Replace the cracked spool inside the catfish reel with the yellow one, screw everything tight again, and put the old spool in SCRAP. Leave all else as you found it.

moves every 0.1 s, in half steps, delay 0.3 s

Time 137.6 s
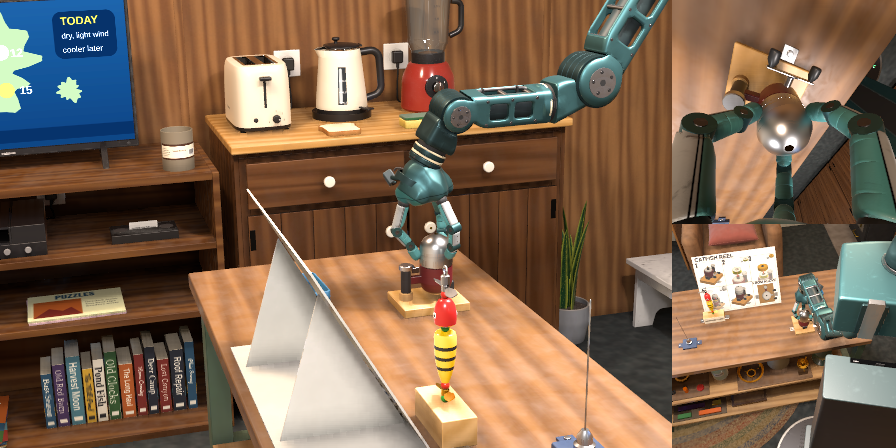C517 R539648703517599502598483512052t500466653i529517652m470517652e609580724

R502500502500610498500
R504500502500622500500
R504500502502622500500
R504500500502624498500
R502500500500624498500
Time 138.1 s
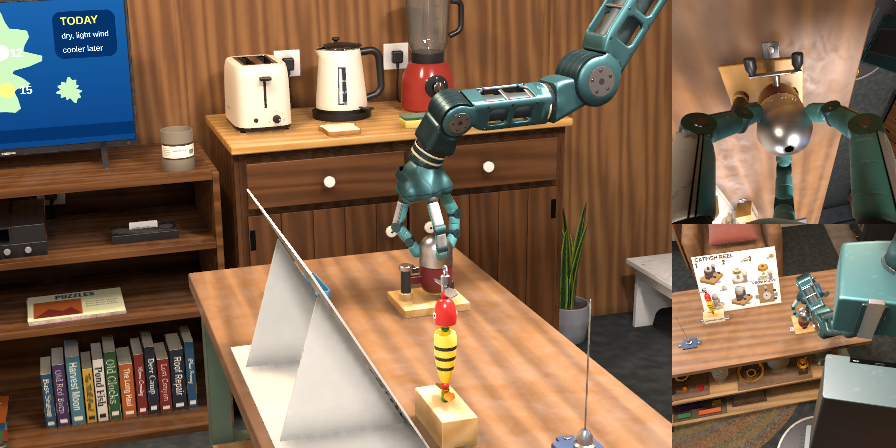C517 R539648703516598492589482457051t500467652i529517652m470517652e607578723

R502500500500622500500
R502498500500622500500
R502498498498622498500
R500500498498624498500
R500500498500624500500
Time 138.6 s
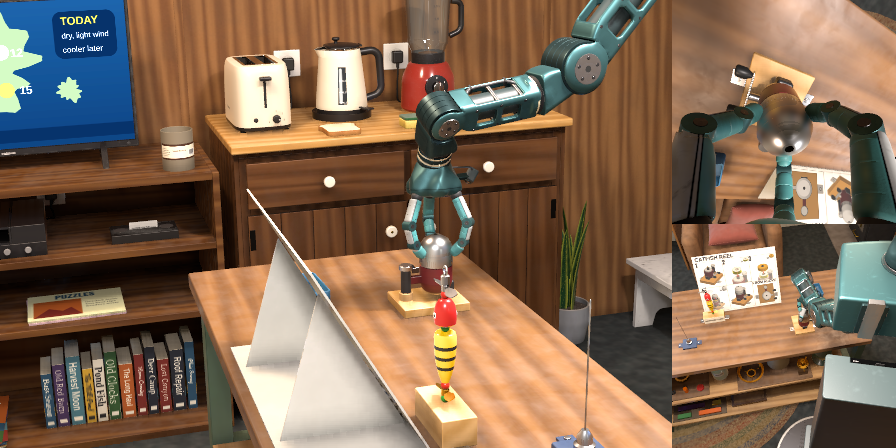C517 R540648703500598483502483402051t500467652i529517652m470517652e600572719

R500498498500622500500
R500498498498622500500
R498498498498624500500
R498498498500624500500
R498498500500622502500
